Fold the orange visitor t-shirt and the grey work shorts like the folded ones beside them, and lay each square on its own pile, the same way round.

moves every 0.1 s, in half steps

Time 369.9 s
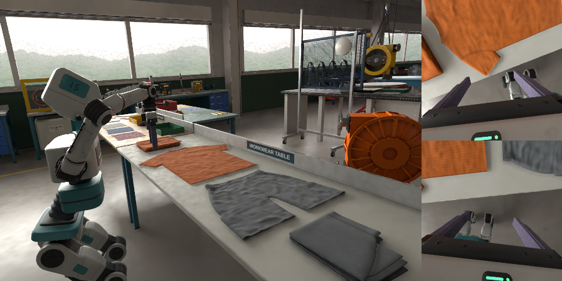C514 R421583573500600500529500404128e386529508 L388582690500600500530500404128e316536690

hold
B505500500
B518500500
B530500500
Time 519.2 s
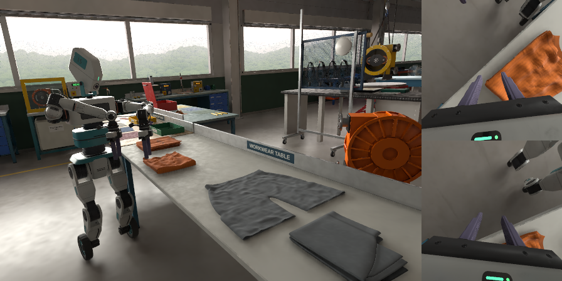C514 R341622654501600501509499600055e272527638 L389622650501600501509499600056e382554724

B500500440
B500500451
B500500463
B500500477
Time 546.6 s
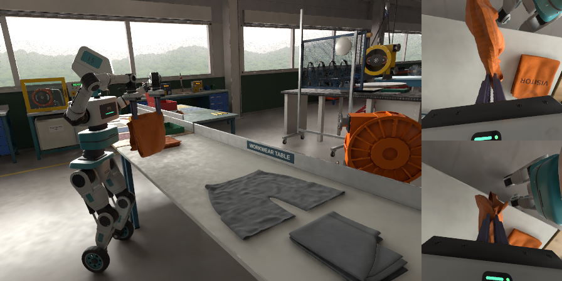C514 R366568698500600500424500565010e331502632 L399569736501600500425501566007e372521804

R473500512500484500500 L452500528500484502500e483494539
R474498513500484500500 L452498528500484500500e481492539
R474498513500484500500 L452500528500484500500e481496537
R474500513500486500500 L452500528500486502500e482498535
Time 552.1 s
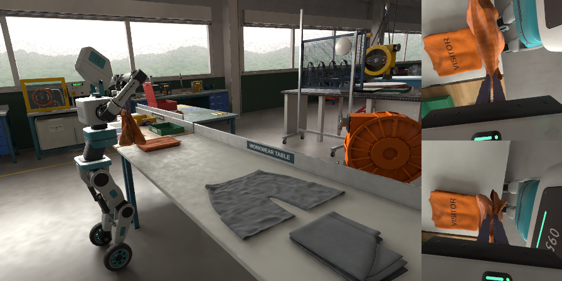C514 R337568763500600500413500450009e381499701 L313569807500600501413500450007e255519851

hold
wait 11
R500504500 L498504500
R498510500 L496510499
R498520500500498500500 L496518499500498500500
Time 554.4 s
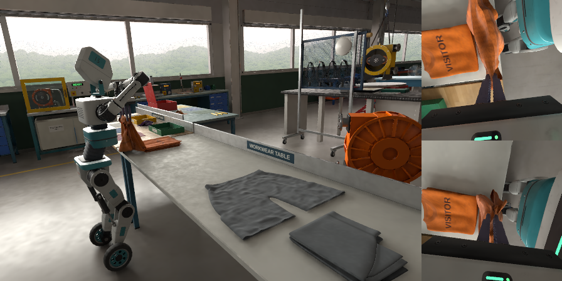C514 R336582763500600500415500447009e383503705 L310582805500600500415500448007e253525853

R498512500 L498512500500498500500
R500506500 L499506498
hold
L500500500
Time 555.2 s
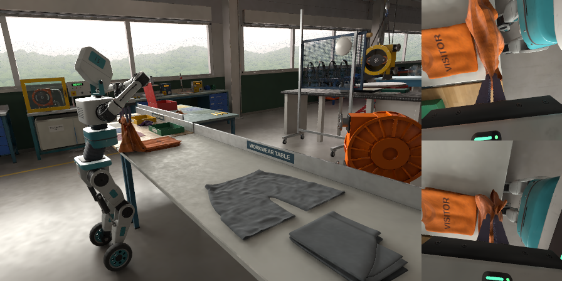C514 R336584763500600500415500447009e384504706 L309584805500600500415500447007e253526853

B525500500
B538500500
B542500500
B535500500
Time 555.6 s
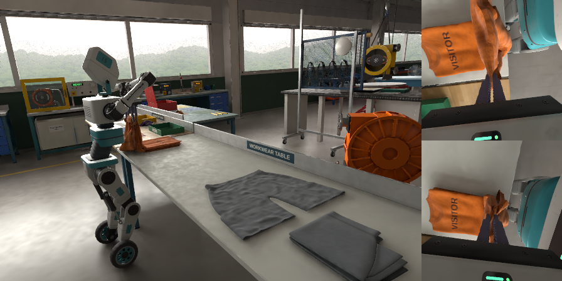C514 R347584771500600500415500447009e395504714 L321584814500600500415500447007e264526862

B519500500
hold
hold
hold
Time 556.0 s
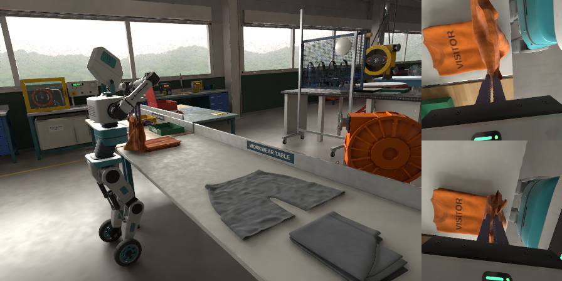C514 R351584774500600500415500447009e399504717 L324584816500600500415500447007e268526865

hold
hold
hold
hold
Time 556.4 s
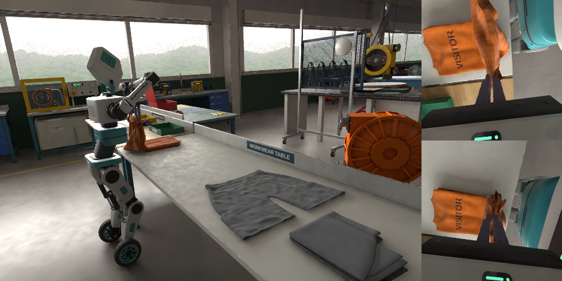C514 R351584774500600500415500447009e398504717 L324584816500600500415500447007e267526865

hold
hold
hold
hold
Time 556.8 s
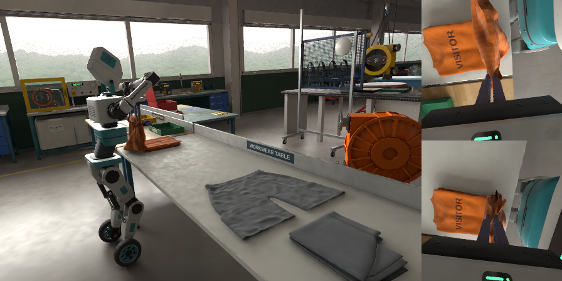C514 R351584774500600500415500447009e399504717 L324584816500600500415500447007e268526865

hold
hold
hold
hold
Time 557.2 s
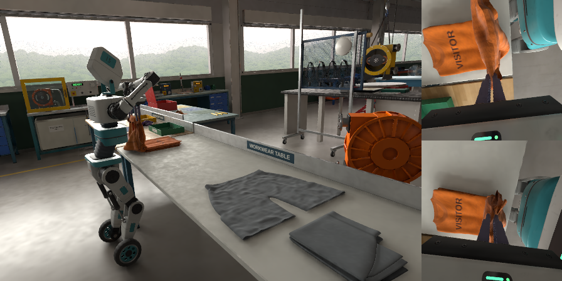C514 R351584774500600500415500447009e399504717 L324584816500600500415500447007e268526865

hold
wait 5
R502500500 L502500500
R503500503 L503500503
R507500506 L507500504
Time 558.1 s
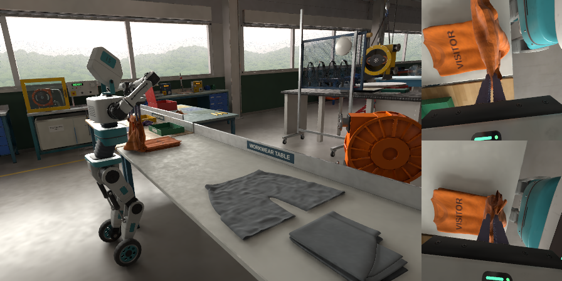C514 R351584774500600500415500447009e399504717 L325584817500600500415500447007e268526865

R509500506 L511500507
R513500507 L512502509
R516500510 L514502509
R520502513 L518502512
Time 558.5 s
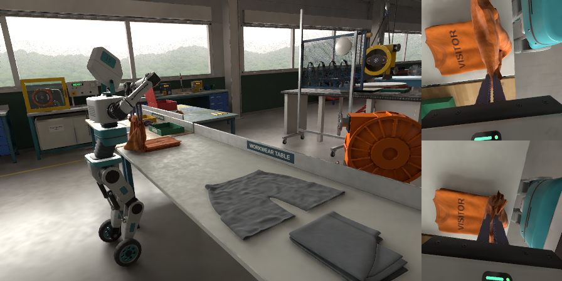C514 R354584776500600500415500447009e400505717 L328584819500600500415500447007e269526865

R522504513 L522504513
R523504514 L525504516
R527506517 L527504517
R528508519 L529508517
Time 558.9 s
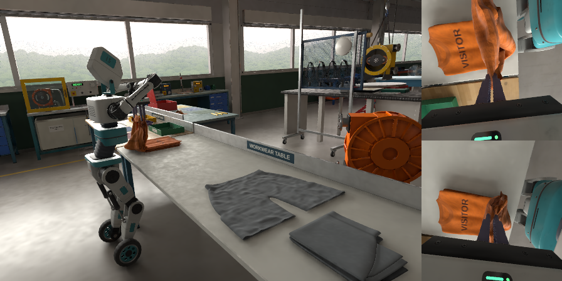C514 R360586780500600500415500447009e401507718 L333586822500600500415500447007e272527865

R530510519 L530510519
R530514519 L530516519
R531520517 L531520517
R531524517 L531524517e516504500
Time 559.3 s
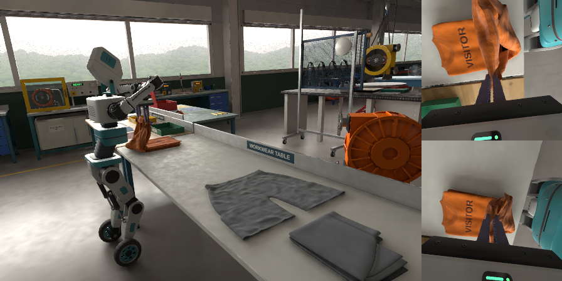C514 R367589784500600500415500447009e403511719 L340589826500600500415500447007e276529866

R529528517 L529528517
R529528517 L529528517
R528528519 L529528517
R528528519e506514508 L528528519500500500500
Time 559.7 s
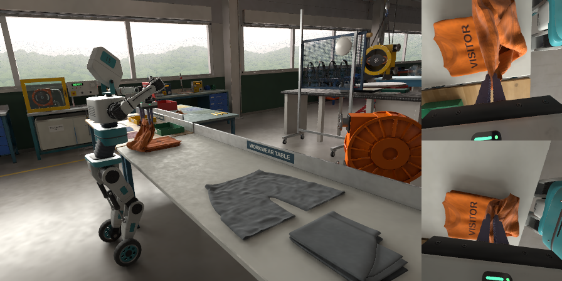C514 R373596788500600500415500447009e405515721 L346596830500600500415500447007e280531866

R527528517500498502500e506514508 L529528517498500501500
R527526517 L527528517
R529528517500500502500 L529528517500500502500
R527528517500500502500 L529528517
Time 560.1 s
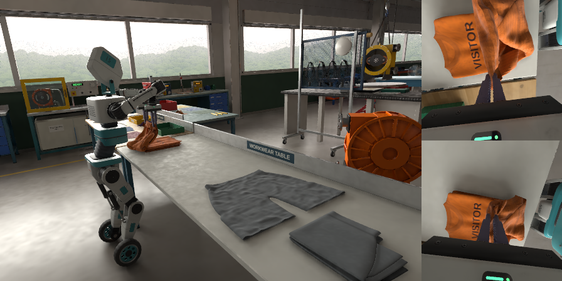C514 R379602792498600499415498447009e407519723 L353602834498600499415497447007e285534866

R527528517500500502500 L527528517500500502500
R527528517500500502500 L527526517
R527528517500500502500 L527528517498500501500
R527528517498500501500 L527528517
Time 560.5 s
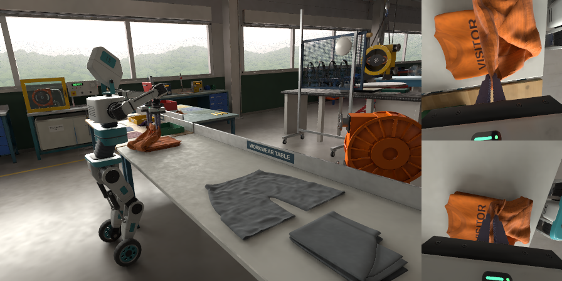C514 R385608795496600498415496447009e408524726 L359608838496600497415495448007e290537866

R527528517498500501500 L527530517500500502500
R527530517500498502500 L527530517500500502500e529508492
R527530515499498504500 L527530515497498503500
R527530515 L525528514
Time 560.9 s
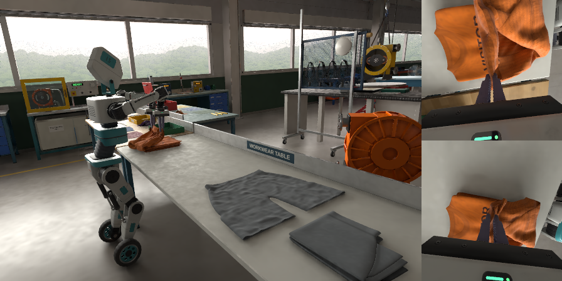C514 R391615799493600496415492447009e409530729 L365615841494600496415492447007e296540864

R527530517500500502500 L525530516500500502500
R525530516500500502500 L527530517500500502500
R525530516500500502500 L527530515498500501500
R525530516498500501500 L525530516498500501500
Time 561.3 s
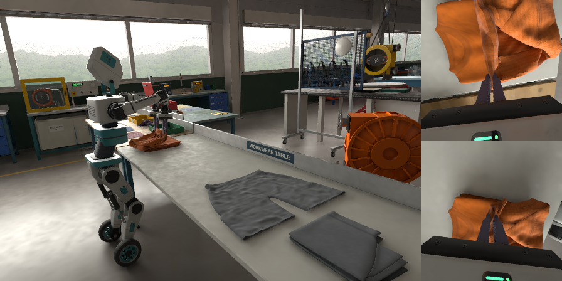C514 R396622802492600495415490447009e409536732 L370621845492599494415490448007e302544863

R525530514497500503500 L523532516499500504500
R525530514 L523530516
R523530514500500502500 L523530514500500502500
R522526513500500502500 L523526514498500501500
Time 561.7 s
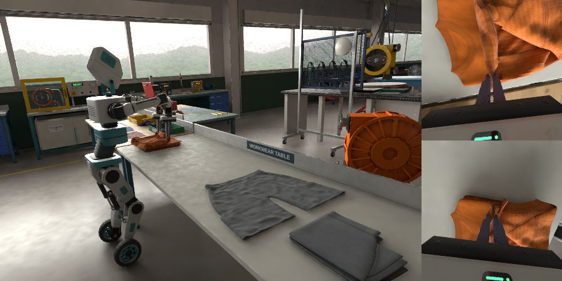C514 R401628805489599493416487448009e408542736 L375628848489599493416487448007e308549860

R520524513500498502500 L522524513
R520522513500498502500 L520520511500498502500
R518518510500500502500 L516518510
R514514509498500501500 L514514509500500502500
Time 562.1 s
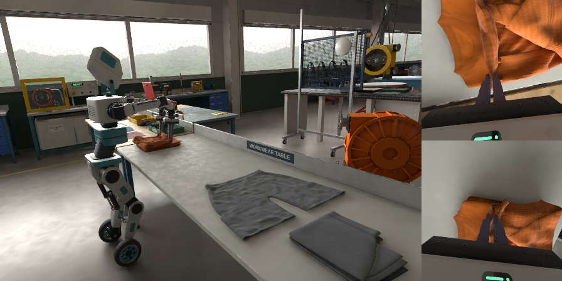C514 R405632808487599492416485448010e407547740 L379633850487599492416485448007e313552857

R512512509498500501500 L513512507500500502500
R511512507 L511510507500500502500
R511510505 L509508506
R507508504500500500500 L507506504
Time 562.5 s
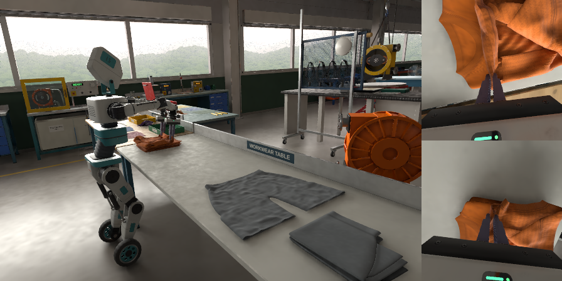C514 R407634809486599491416483448010e405550743 L381634851486599491416484448007e317554855

R505506503 L504504501500500502500
hold
hold
L501500502
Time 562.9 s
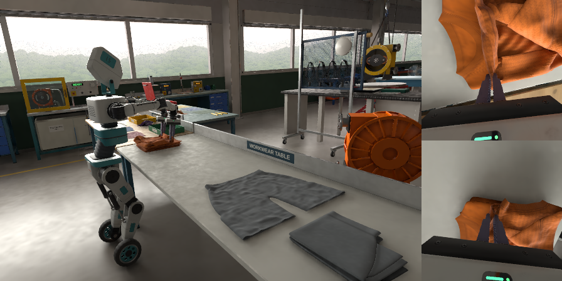C514 R407634809485598491416482448010e404551744 L381635851485598491416483448007e318555854

hold
hold
R504504501 L500502500
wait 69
R500500500
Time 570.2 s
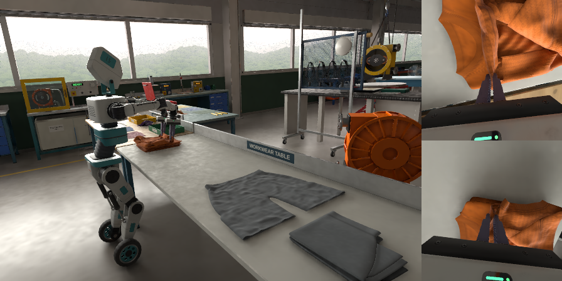C514 R407634809485598491416482448010e404551744 L381635852485599491416483448007e318555854

hold
hold
hold
R502504500500500500512 L500500500500500500515
hold
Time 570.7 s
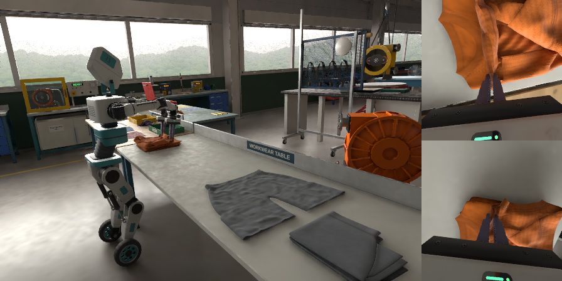C514 R407634809485598491416482448010e404551744 L381635852485599491416483448007e318555854

R502504500500500500500
hold
R500502500
hold
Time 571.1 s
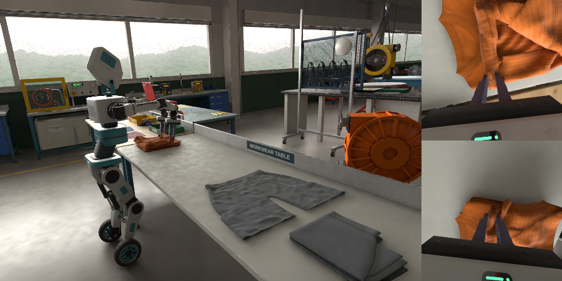C514 R407635809485598490416482448022e404551744 L381635852485599491416483448022e318555854

R500500500500500500512 L500500500500500500512
hold
R502502500502500500504 L500498500500500500504
R502500500
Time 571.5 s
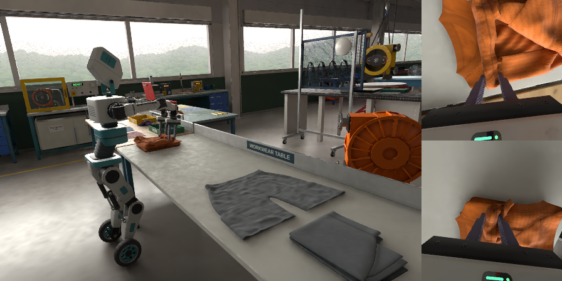C514 R408635809485598491417482448038e404551743 L381635852485599491416483448038e318555854

R502498500500500498500 L500498500
R500492500 L500492500
R498484500500500500505 L500484500500500500505
R498470500 L498470500
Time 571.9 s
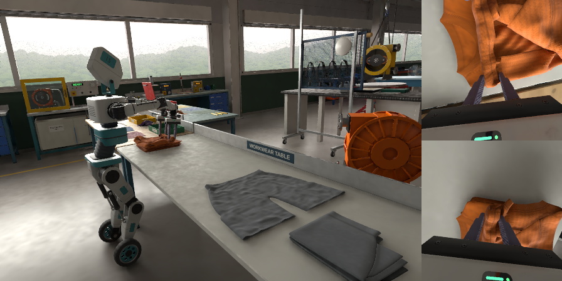C514 R408633809485599491416483448043e405550743 L381633852485599491416483448043e317554854

R497454497 L497456497500500500497
R493444494500500498500 L493446494500500498500
R492444490503500495495 L492442492501500494494
R490446481504500491500 L488444489504500493500
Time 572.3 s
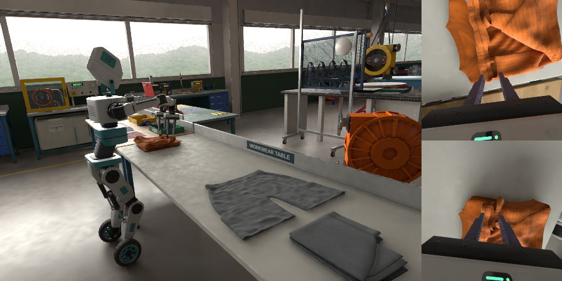C514 R407622808487599492416485448043e406542739 L380622851488599492416485448037e314548856

R490448473506500491491 L485446484506500491497e467462517
R490450465506500491500 L483448477506500491500e463462516
R488452456506500491497 L482450473504500491497e466468515
R487456450506500491500 L480456471504500491500
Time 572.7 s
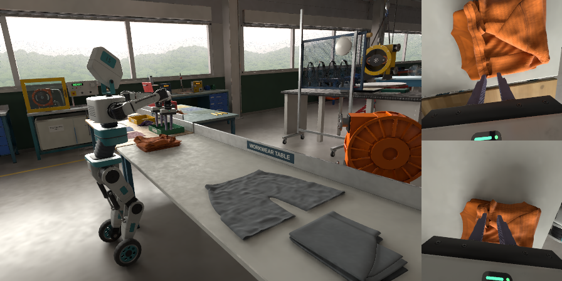C514 R404611800495600497415495447031e410532728 L377610846495600497415494447031e306541860

R488462448504500493500 L479462468504500493500
R490474456501500494500 L482472473503500495500
R493484470501500496500 L488482483503500497500
R495492485 L494492490
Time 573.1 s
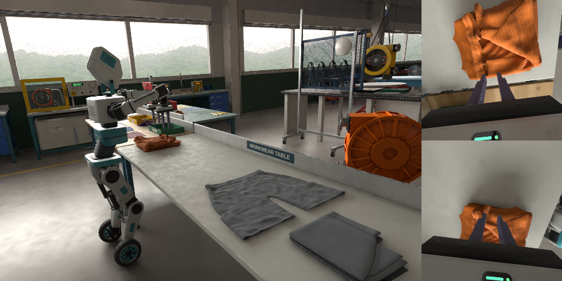C514 R402604791501600500415501447031e412526717 L373604841500600500415500447031e301537862

hold
L500500500
hold
R500502500500500500497 L500500500498500500497
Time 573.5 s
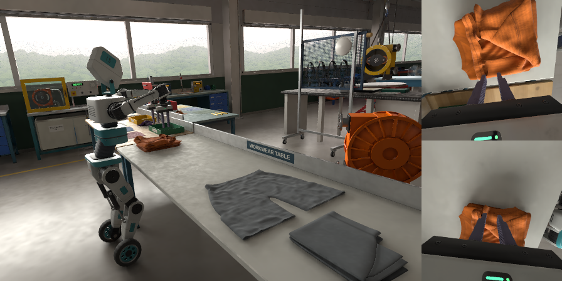C514 R402604791500600500415500447031e412526717 L373603840500600500415500447031e301537862

R499504504 L498506500
R499510514500500498500 L498512501500500498492
R497522530503500497492 L499524506503500497500
R494534542503500497489 L498538510503500497486
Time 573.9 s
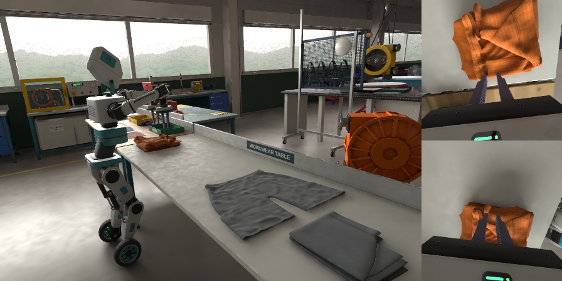C514 R401607794502600501415502447023e412527720 L372606841501600501415501447023e299538863

R493542546503500495500 L496548509503500495500
R491546547504500493494e486514544 L496554509504500493494e486516509
R493548539504500493500e487516538 L496556507504500493500
R495550530505500495500e493522529 L496558507503500495500
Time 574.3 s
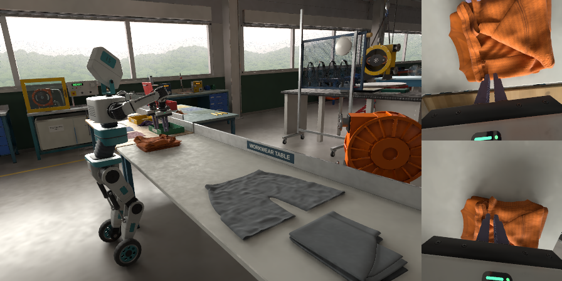C514 R400616803506600503415507447011e409531730 L371618843506600503415507447011e297542864

R497552520505500495500e497522520 L499560504503500495500
R500554510e499520514 L500558500
R499552504502500499500e499520512 L500558500
R500548502502500499503e502524509 L500556500500500498503
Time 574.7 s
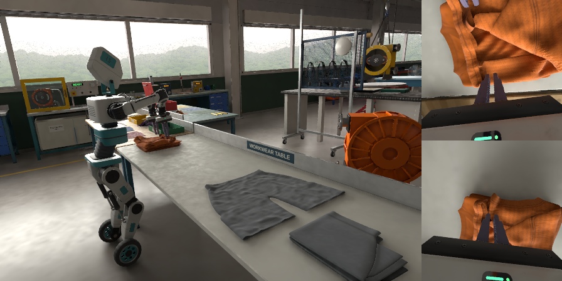C514 R399628806508600505415510447011e409536733 L371631843508600505415509447011e297548865

R500538500 L500544500
R498526500500500500500 L500528500
R500512500500500500497 L500514500
L500504500500500500497
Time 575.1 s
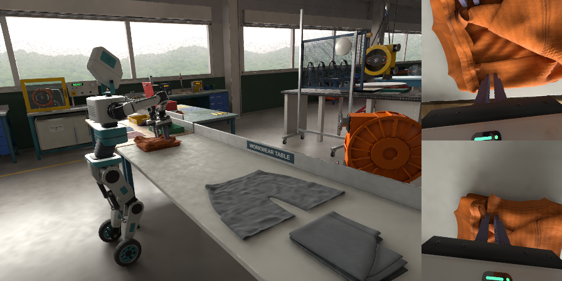C514 R399634806509599506416511447014e409539734 L371638843509599505416510447011e297551865

L500500500
R500500500
hold
R500500500500500500503 L500500500500500500506
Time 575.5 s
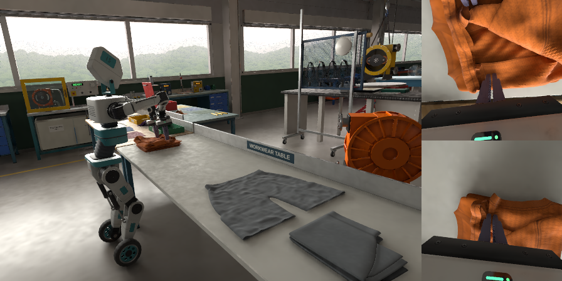C514 R399634806509599506416511448006e409539734 L371638843509599505416510447006e297551865

hold
hold
hold
R500504500 L500504500
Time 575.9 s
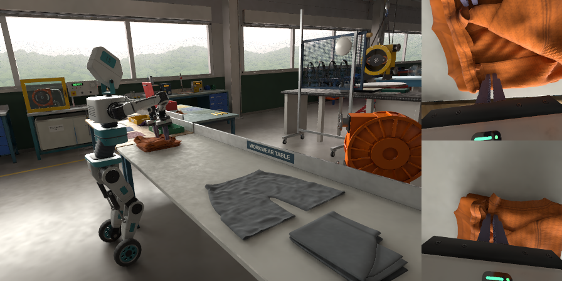C514 R399634806509599506416511448008e409539734 L371638843509599505416510447007e297551865

R500506500 L500506500
R500506500 L500506500
R502504500 L500506500
L500508500
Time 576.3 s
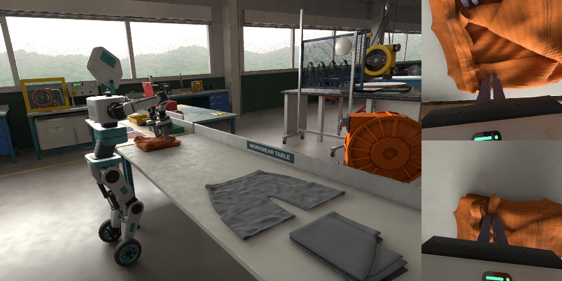C514 R399635806509599506416511448008e409540734 L371638843509599505416510447007e297552865

hold
R500504500
L500506500
hold
R502502500
hold
R502504500
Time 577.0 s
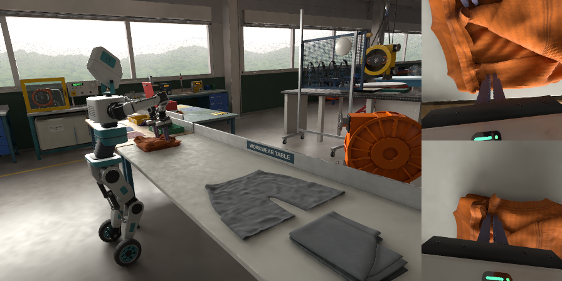C514 R399636806509599506416511447008e409540735 L371638843509599505416510447007e297552865

hold
hold
hold
R500504502
L500508500
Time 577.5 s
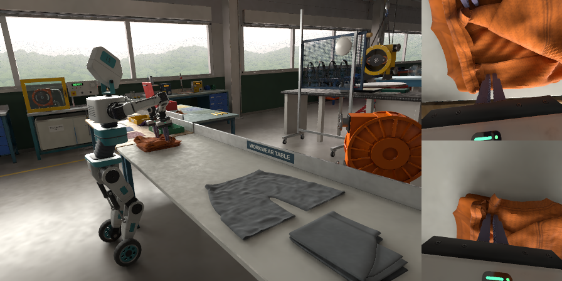C514 R399636806509599506416511448008e409540735 L371638843509599505416510447007e297552865

hold
R502502500
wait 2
R503502503497500505508 L503506503500500502509
R507504504494500509520 L509506504499500504521
R511504507493500511500 L513506507499500504500
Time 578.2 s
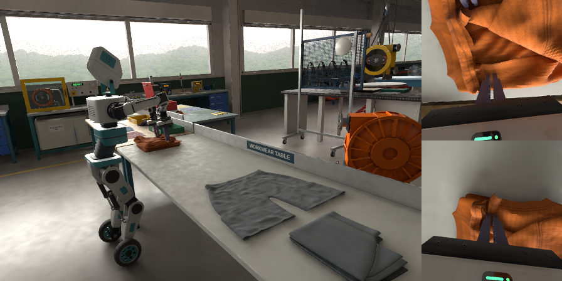C514 R400636807506600504415507447008e409542735 L372638843507600505415509447011e299552864

R512504509496500509534 L512506509500500502531
R510504509496500507500 L509508506497500503500
R510504509494500507514 L509508506497500503515
R514504509494500507500 L512506509
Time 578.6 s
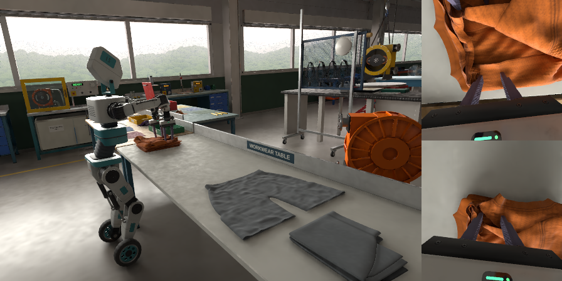C514 R403636808499600500415499447056e408545738 L375638845506600503415506447056e301552863

R512506509496500507514 L511508507500500502514
R514504509 L514506509
R514502509500500500514 L512508509500500502515
R516502510 L516506510
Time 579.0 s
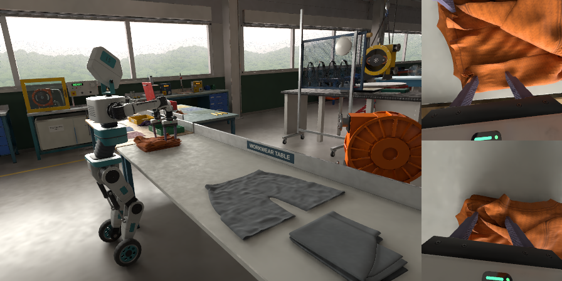C514 R406637810496600498415496447084e407548740 L378638847504600503415505447084e304553862

R515504508500500500514 L512508509500500500514
R514502509 L516506512500500500500
R512502509500500498514 L512508509500500500514
R516502510 L516506510500500498500
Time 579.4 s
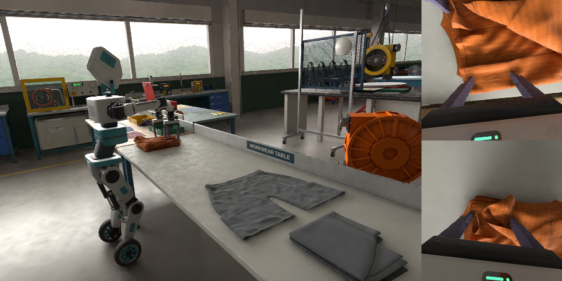C514 R409637812496600498415496447112e406549742 L381638849503600502415503447112e307554861

R514502509500500500514 L512506509500500500514
R514502509 L516506510
R512504509 L513508507
R509502506 L511506507
